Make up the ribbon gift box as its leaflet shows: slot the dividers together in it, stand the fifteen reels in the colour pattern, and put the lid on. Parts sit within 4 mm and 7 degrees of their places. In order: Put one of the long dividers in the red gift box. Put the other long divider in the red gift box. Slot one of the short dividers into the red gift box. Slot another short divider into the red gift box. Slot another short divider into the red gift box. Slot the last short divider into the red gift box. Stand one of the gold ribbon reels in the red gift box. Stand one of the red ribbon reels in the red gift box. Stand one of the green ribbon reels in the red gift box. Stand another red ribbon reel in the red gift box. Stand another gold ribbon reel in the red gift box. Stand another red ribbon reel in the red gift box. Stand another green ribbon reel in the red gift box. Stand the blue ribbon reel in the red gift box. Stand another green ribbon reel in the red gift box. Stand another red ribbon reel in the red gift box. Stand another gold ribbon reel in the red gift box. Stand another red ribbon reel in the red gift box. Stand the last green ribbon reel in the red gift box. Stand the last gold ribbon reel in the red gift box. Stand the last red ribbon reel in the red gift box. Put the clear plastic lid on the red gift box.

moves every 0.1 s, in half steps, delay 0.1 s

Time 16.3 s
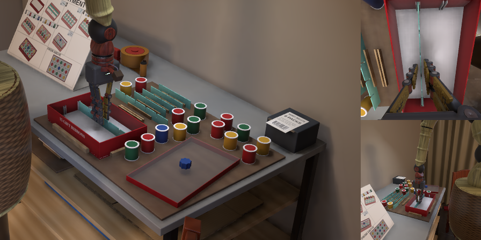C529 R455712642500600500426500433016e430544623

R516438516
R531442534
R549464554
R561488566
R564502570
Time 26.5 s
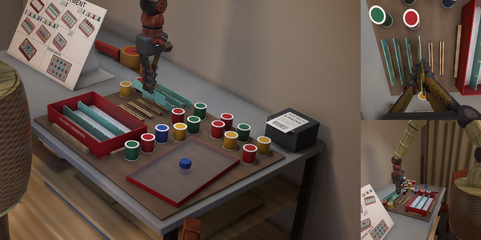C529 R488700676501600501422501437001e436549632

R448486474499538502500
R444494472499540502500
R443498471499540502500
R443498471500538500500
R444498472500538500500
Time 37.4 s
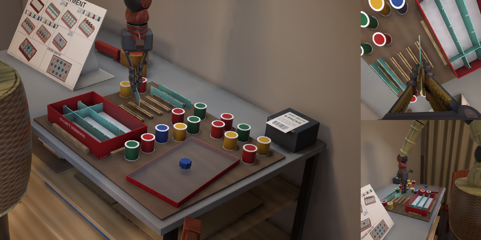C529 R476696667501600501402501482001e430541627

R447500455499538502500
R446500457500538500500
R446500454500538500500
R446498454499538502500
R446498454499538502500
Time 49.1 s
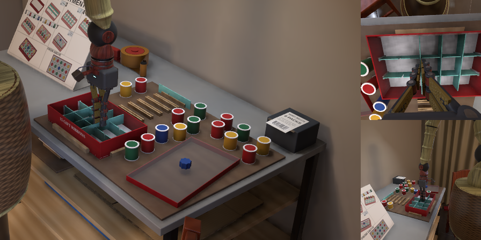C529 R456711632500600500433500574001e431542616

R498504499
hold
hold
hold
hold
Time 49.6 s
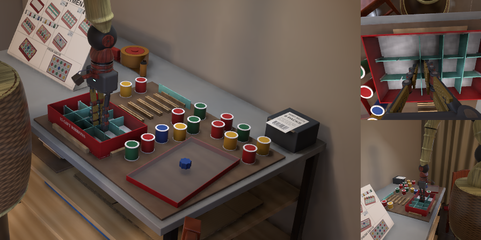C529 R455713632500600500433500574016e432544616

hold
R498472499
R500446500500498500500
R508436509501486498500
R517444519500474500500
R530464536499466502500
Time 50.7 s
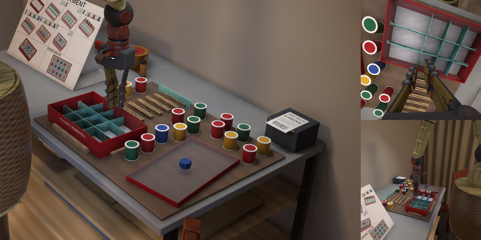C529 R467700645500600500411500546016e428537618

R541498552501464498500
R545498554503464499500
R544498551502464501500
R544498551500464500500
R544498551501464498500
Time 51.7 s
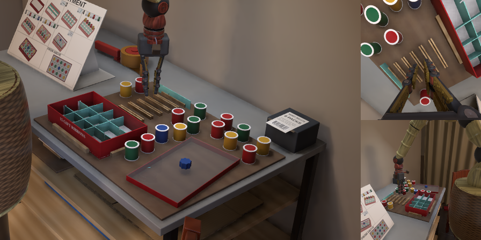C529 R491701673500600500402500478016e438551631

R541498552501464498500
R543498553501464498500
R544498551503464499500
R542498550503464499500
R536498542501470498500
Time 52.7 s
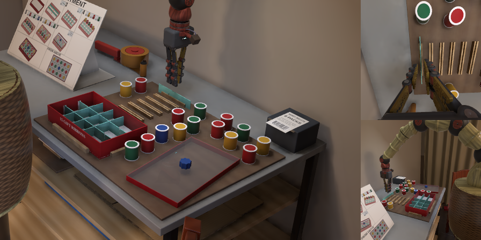C529 R509702695500600500426500433016e445567641

R500500500
R500516500
R499534497
R498542496
R498538496502500501484
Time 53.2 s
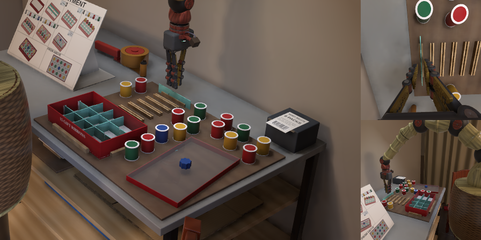C529 R509705695500600500426500433016e446569642

R498528499
R497520498
R498506499
hold
hold
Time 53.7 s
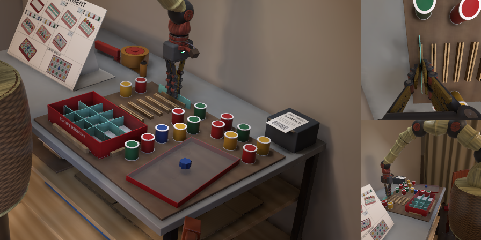C529 R509713695500600501426500433006e448575643

hold
R498498499
hold
hold
R498466499
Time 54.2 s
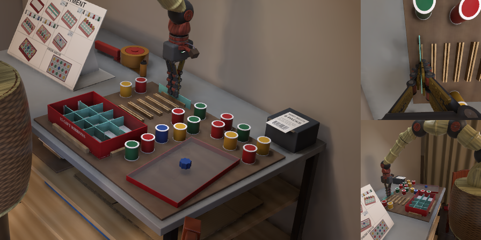C529 R509713695500600501426500433001e448575643

R498436496
R494414487500510500500
R482420471497520501500
R470444452499530502500
R458476434499536502500
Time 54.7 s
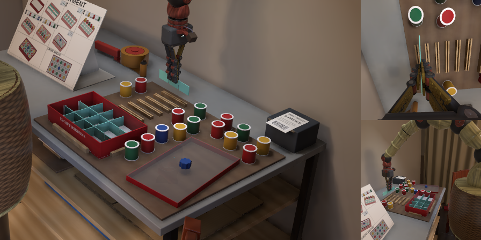C529 R507697691501600501420501441001e444562639

R452494423499540502500
R451498421500540500500
R451498421499538502500
R450498422497538501500
R452498423497540501500
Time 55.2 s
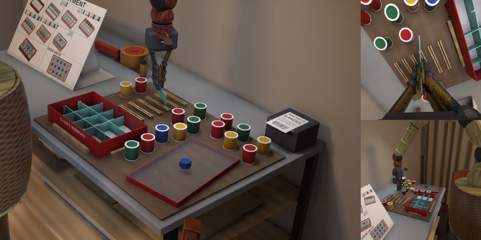C529 R495696671500600501404501473001e439549629

R451500421499540502500
R450500422499538502500
R450500422499538502500
R450500422499538502500
R450498422500538500500
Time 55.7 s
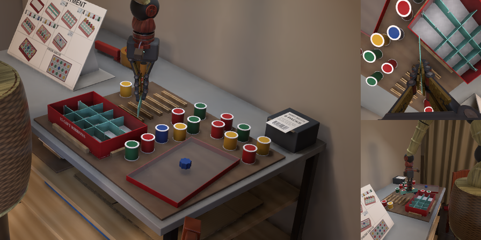C529 R482697650500600501400500509001e434541619

R450498422498540499500
R450500422497540501500
R452500423499538502500
R454500424499536502500
R462498438499530502500
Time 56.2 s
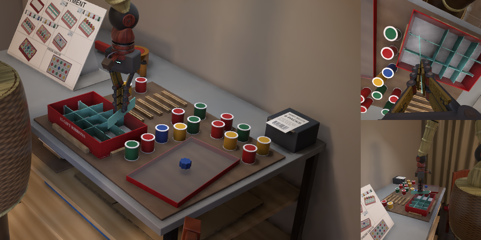C529 R469698630500600501410500544001e429534609

R471500458497522501500
R484498479498512499500
hold
R498496499
hold
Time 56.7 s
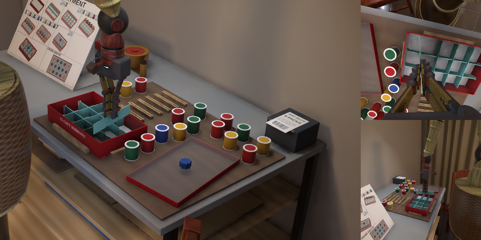C529 R465698622501600501417500556001e427532604

R498500499
R498510499
R498520499499502502500
R498518499499514502500
R498510499500526500500
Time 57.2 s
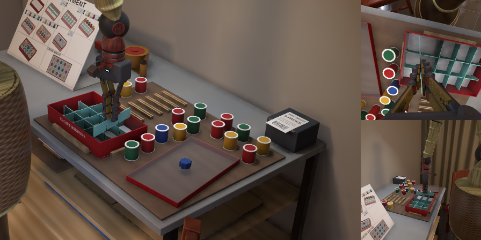C529 R465701622500600500418500557001e429534605

R498506499501532498500
R498506499501530498500
R498510499500518500500
R498514499
R498522499
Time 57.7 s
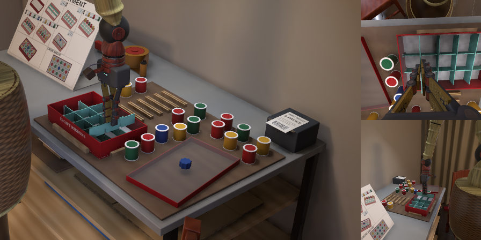C529 R465704622500600500433500574001e431537606

R498526499
R498528499
R498526499501502498510
R498520499
R498512499
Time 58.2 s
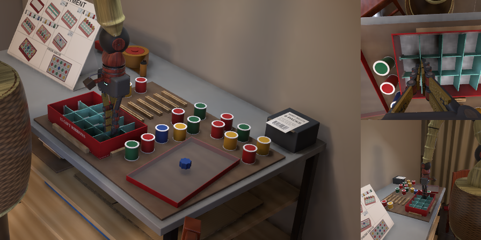C529 R465712622500600501433499575001e436542608

R500504500
R497502501
hold
hold
hold
hold
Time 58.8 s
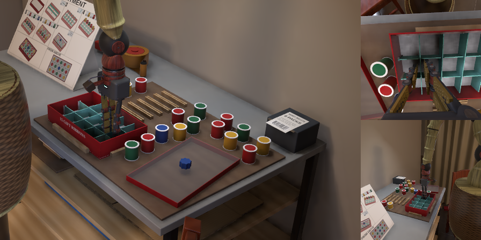C529 R465713622500600501433500575016e437544608

R498470499500500500537
R503444499500498500500
R523428500500490500500
R545432498500480500500
R573456501500476500500
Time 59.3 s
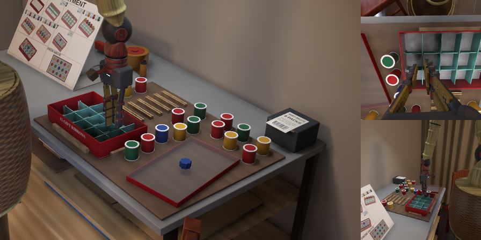C529 R468702622500600501430500571019e432537605

R594484502500474500500
R605500503499474502500
R606500501498474499500
R602498499499474497500
R600496498501474498500
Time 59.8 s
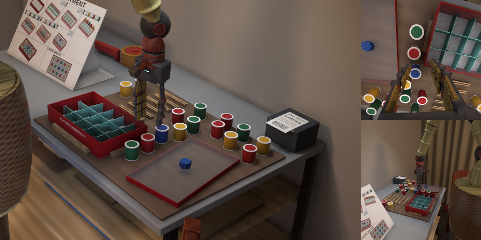C529 R494699623499600500415499552053e440540603

R601498501501474498500
R600500503499474497500
R600500503499476497500
R603498502501476498500
R601498501501474498500
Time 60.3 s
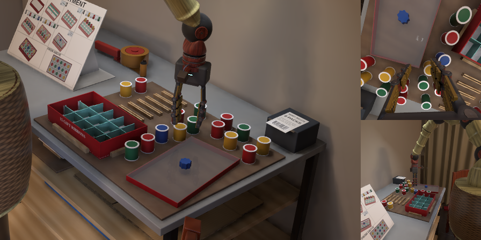C529 R522700623499600500405499531053e453551602

R601498501500474496500
R596498503500476496500
R589498503501478498500
R567498500501484498500
R544498500500488496500
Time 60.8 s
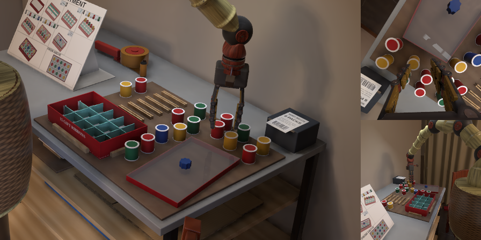C529 R548700623499600500400499509053e466567602

R518496501500494496500
R502494501
hold
hold
R498516499
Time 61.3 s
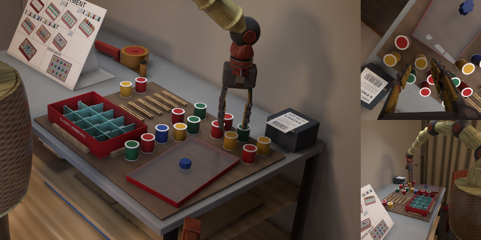C529 R552700623500600501400500505053e468571602

R496534500500500500477
R496538500
R497526501
hold
R494500499
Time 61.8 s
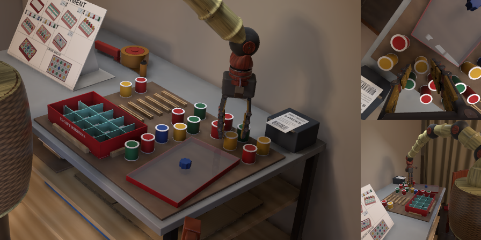C529 R552708623500600500400500505051e470576602

hold
hold
hold
hold
R498470499
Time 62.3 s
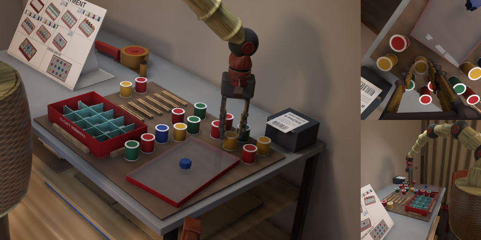C529 R552708623500600501400500505039e470576602

R496440500
R484414500500500496500
R462414501499500495500
R432440502499500495500
R406474503500500496500
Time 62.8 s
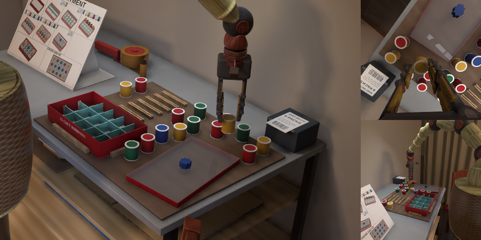C529 R547692624504600500400504505039e463562601

R392496502500500496500
R391498504499500495500
R391498504498500496500
R391498504499500497500
R391498504500500496500
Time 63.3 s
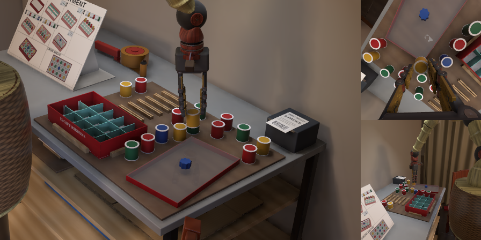C529 R519691625510600500401510505039e448545602

R391500501500500496500
R390500503500500496500
R391500504500500496500
R396500504499500495500
R404500502
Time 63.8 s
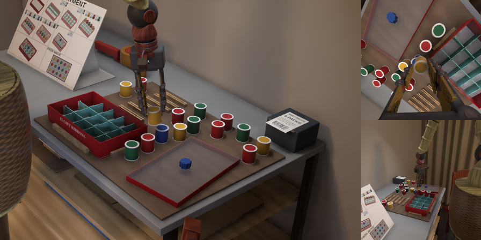C529 R491692626516599500401515505039e432535604

R426500501499500497500
R451498501
R474498501
hold
hold
